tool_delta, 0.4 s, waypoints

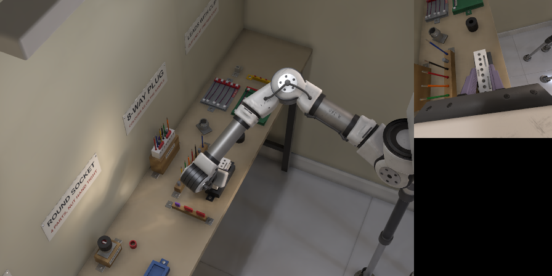R -8 1473 1027, 30 73 61, 90 0 -44, 27. Camera 1534, -3 79 62, 100 3 0

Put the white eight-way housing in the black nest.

R489501512499499501486
